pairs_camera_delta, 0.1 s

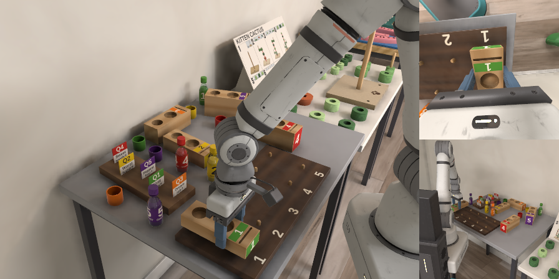R 41 193 773, -2 84 54, -56 44 -70, 58. Base. Camera 1417, 1 -84 -54

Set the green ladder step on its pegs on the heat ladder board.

position x=+0 y=-1 z=+2 rotation rx=+0.0 ry=+0.4 rz=+0.3 grip=-10 | base forward=+0 left=+0 turn_left=+0.0
